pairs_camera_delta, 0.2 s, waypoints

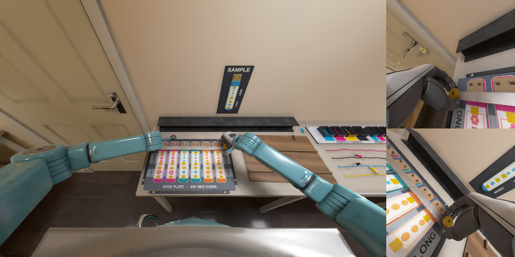R 175 97 691, 1 61 79, -16 -78 60, 30, tips 15 24 125, 24 69 126, 6 69 125. L -210 95 693, -3 61 79, 63 62 -46, 29, tips 15 -25 124, 24 -69 125, 6 -69 125. Base. Head 0 50. Camera 628, 0 -64 -77

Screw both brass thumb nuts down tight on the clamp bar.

R: position x=+1 y=-1 z=+1 rotation rx=+0.0 ry=-16.5 rz=-18.8 grip=-10 thumb thumb_x=+0 thumb_y=+6 thumb_z=+0 index index_x=+0 index_y=-5 index_z=+0 middle middle_x=+0 middle_y=-3 middle_z=+0 | L: position x=+2 y=-1 z=+0 rotation rx=+0.0 ry=-16.1 rz=-18.4 grip=-8 thumb thumb_x=+0 thumb_y=-4 thumb_z=+0 index index_x=+0 index_y=+3 index_z=+0 middle middle_x=+0 middle_y=+3 middle_z=+0 | head pan=-0.1 tilt=-0.1
